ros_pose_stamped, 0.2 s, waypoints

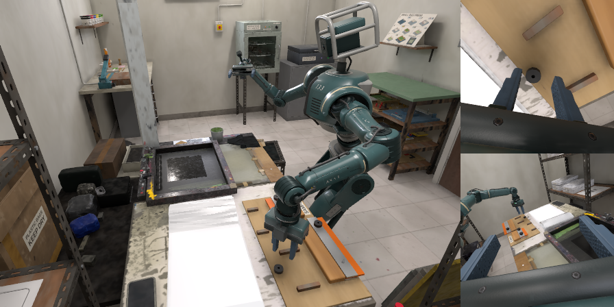R 467 -229 375, 7 99 -7, 100 -8 -5, 110. L 308 671 79, -1 -1 -100, -85 52 0, 42. Base. Camera 406 1254 701, 7 -88 -47, -100 -7 -2
right_pose: {position: {x: 0.4668, y: -0.2289, z: 0.3750}, orientation: {x: -0.547, y: -0.485, z: -0.488, w: 0.477}}
right_gripper: {position: 0.1100}
left_pose: {position: {x: 0.3076, y: 0.6706, z: 0.0785}, orientation: {x: 0.487, y: -0.873, z: 0.001, w: 0.004}}
left_gripper: {position: 0.0421}
base: {forward: 0.0000, left: 0.0000, turn_left: 0.000}

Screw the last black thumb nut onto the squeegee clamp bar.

right_pose: {position: {x: 0.4667, y: -0.2289, z: 0.3749}, orientation: {x: -0.547, y: -0.485, z: -0.488, w: 0.477}}
left_pose: {position: {x: 0.3191, y: 0.6842, z: 0.0774}, orientation: {x: 0.602, y: -0.799, z: -0.002, w: 0.001}}
base: {forward: 0.0002, left: 0.0001, turn_left: 0.000}
